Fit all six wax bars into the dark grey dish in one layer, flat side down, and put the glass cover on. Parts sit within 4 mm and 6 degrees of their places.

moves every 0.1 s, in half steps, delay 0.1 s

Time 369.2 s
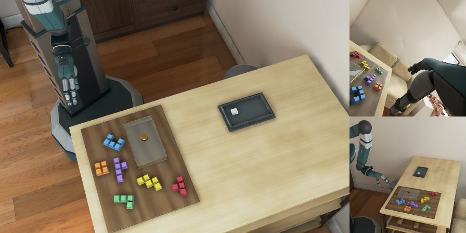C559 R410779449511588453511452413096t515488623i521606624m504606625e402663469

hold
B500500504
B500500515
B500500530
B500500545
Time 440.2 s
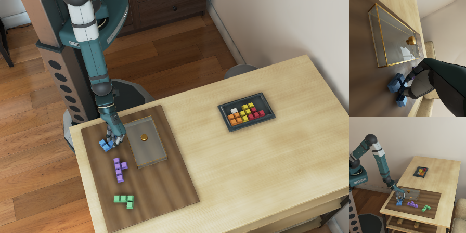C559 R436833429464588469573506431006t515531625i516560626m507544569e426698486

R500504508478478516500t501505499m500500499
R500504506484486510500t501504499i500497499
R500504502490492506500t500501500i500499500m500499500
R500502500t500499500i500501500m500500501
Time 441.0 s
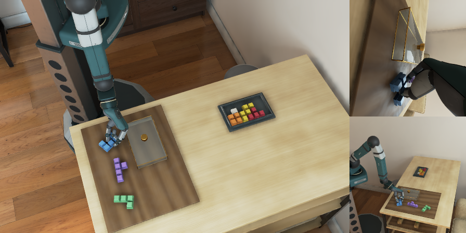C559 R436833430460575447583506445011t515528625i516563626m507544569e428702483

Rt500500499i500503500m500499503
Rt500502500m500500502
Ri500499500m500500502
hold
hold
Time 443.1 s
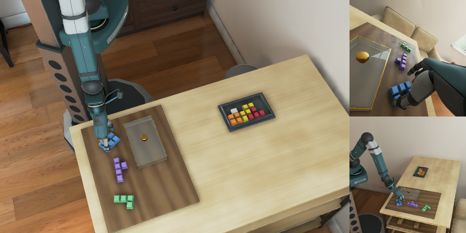C559 R434828429519598499488502401050t515502624i516591625m507543574e421694491

R492504506485550458500
R492506506481546458500
R494506506479538460500
R494504506479530466500
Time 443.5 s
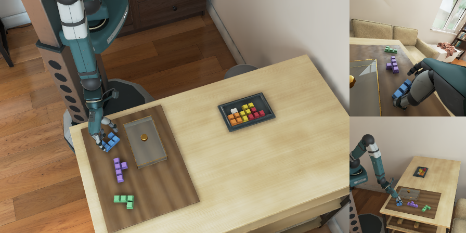C559 R434828430544587477454500411050t515502624i516591625m507543574e419697487

R496504506483522472500
R498504504488514480500
R498502502492508490500
hold
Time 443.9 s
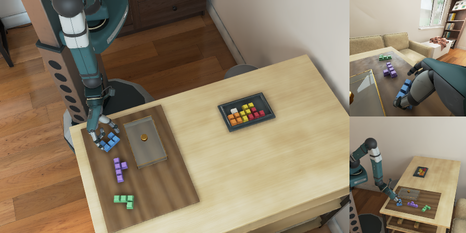C559 R434828430554574461441500419050t515502624i516591625m507543574e420703481

hold
hold
R500512502488510484500
R498524504475518471500
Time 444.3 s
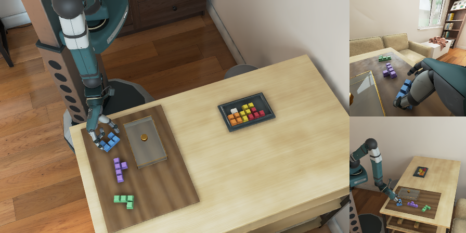C559 R433828430555573459440500420050t515502624i516591625m507543574e419704480

R496526504482514478500
R498522502
R500516502498500498500
R500512500t500505500i500494500
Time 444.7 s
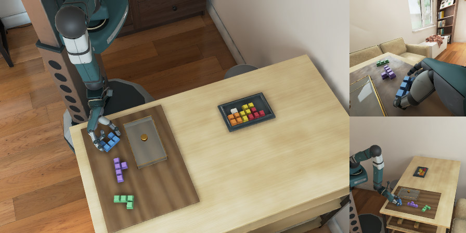C559 R433833430560560447434500425050t515502624i516591625m507543574e420715472

R500506500
R500502500500500500500t500505500
Rt500505500i499500500
R500500500t500503500i500497500
Rt500504500i500495500m500500498
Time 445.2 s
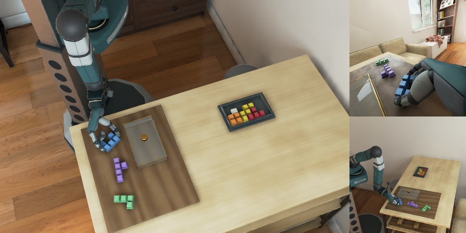C559 R433834430560560447434500425044t515507624i515587625m507543574e420717470

Ri500494500m500500497
Rm500500497
Rt499504500m500500497
Rm500500497
hold
R500500500502500502500
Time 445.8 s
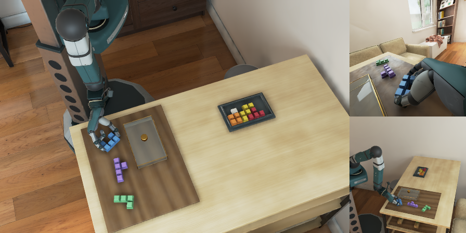C559 R433834430560560447434500425042t516507624i515586625m507543570e420717471

R502498500508494510500
R502496498516488520500
R504494498523482527500
R504494496525476533500
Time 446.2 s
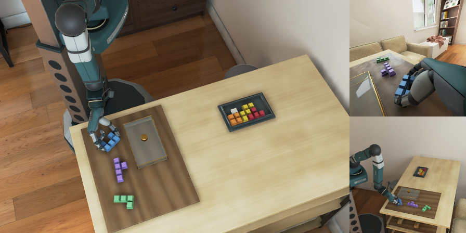C559 R433834430557568454437500422042t516507624i515586625m507543568e420713473

R504494496523470537500
R504494496523464539500
R506496496521460540500
R506496498517458540500
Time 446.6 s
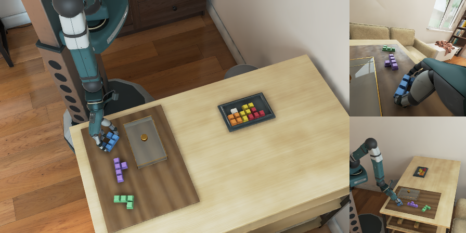C559 R434833431540590481459499409042t515507624i515585625m507543568e420700483

R506496500511456538500
R506498500507454536500
R506500502505452536500
R506500502501452536500
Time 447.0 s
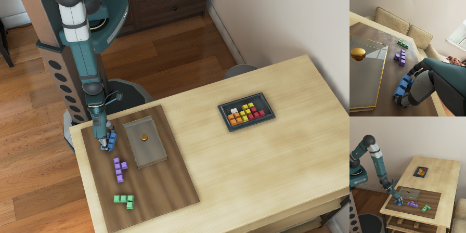C559 R434833431519598497487499401042t515507624i515585625m507543568e421698486

R506500504497452534500
R506500506495452532500
R504500508493452532500
R504502508489452532500
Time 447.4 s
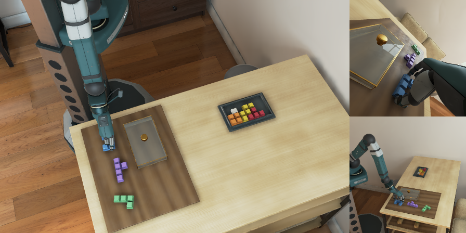C559 R434833432494600498524499403042t515508624i515585625m507543568e422697487

R504502508485452532500
R502502510481454532500
R500504510477456533500
R500504510475458531500
